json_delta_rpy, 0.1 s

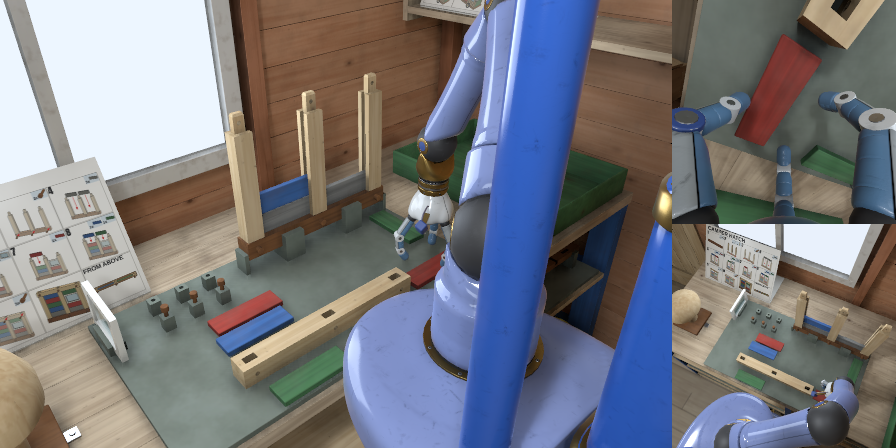R 389 -251 837, 3 0 -100, 100 2 3, 79, tips 0 -47 146, 41 24 147, -41 23 147. Base. Camera -272 500 1519, 67 -52 -53, -63 -78 -3

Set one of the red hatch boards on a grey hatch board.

{"arm": {"position": {"x": -0.3, "y": -0.7, "z": -0.2}, "rotation": {"roll": 0.2, "pitch": 0.2, "yaw": 0.2}, "grip": 0.56}}
